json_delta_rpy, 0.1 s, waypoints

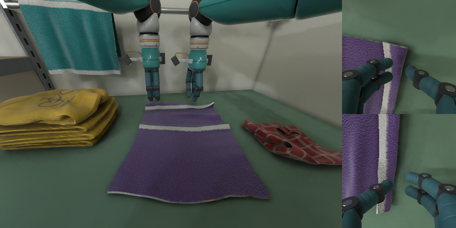R 606 -84 907, 0 0 -100, 99 13 0, 18, tips 0 -18 146, 12 17 147, -12 16 146. L 592 59 912, 0 -1 -100, 99 11 -1, 17, tips 0 18 146, 12 -17 147, -12 -17 147. Base. Head 0 30. Camera 202 0 1061, 86 0 -50, 0 -100 0

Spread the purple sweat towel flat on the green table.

{"right": {"position": {"x": -3.1, "y": -0.1, "z": 2.5}, "rotation": {"roll": 0.0, "pitch": -1.1, "yaw": 0.0}, "thumb": {"thumb_x": 0.0, "thumb_y": -0.2, "thumb_z": 0.3}, "index": {"index_x": 0.0, "index_y": 0.4, "index_z": -0.1}, "middle": {"middle_x": 0.0, "middle_y": 0.3, "middle_z": 0.1}}, "left": {"position": {"x": -3.1, "y": -0.8, "z": 2.5}, "rotation": {"roll": 0.1, "pitch": -1.1, "yaw": 0.0}, "thumb": {"thumb_x": 0.0, "thumb_y": -0.5, "thumb_z": -0.6}, "index": {"index_x": 0.0, "index_y": -0.2, "index_z": 0.3}, "middle": {"middle_x": 0.0, "middle_y": -0.3, "middle_z": 0.1}}, "base": {"forward": -1.7, "left": -0.2, "turn_left": 0.0}, "head": {"pan": -0.8, "tilt": -1.0}}
